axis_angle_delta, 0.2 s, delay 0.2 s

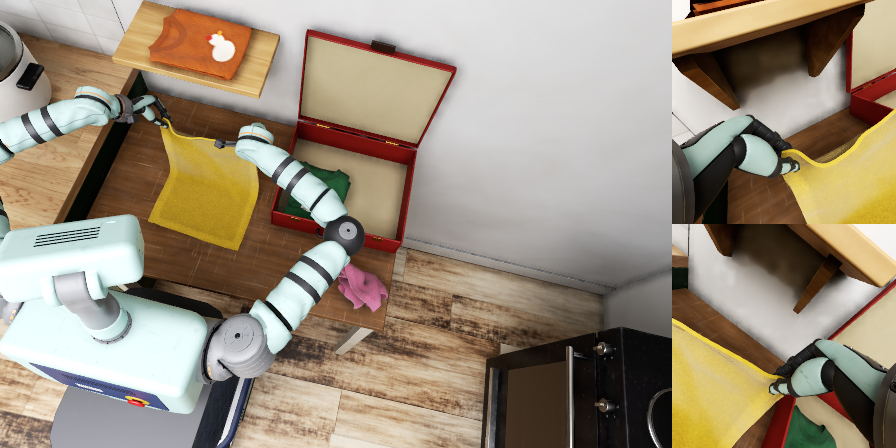R 601 -77 1005, 0 19 -98, 100 0 0, 0, tips 13 34 106, 19 45 106, 2 40 106. L 601 160 1005, 0 -49 -87, -100 1 0, 0, tips 13 -32 105, 19 -45 106, 3 -42 105. Base. Camera -6 -322 2036, 40 -2 -92, 23 -97 12

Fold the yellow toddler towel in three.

right position: 3.4 0.0 -3.1; rotation: -0.80 -0.60 0.01 0.4; thumb: 0.4 3.6 -1.9; index: -0.4 -2.4 -1.2; middle: 0.3 -1.1 -0.7
left position: 3.4 0.1 -3.0; rotation: 1.00 0.02 -0.05 1.6; thumb: 0.4 -3.5 -1.9; index: -0.4 2.4 -1.2; middle: 0.1 0.9 -0.6
base: 0.0 0.0 0.0
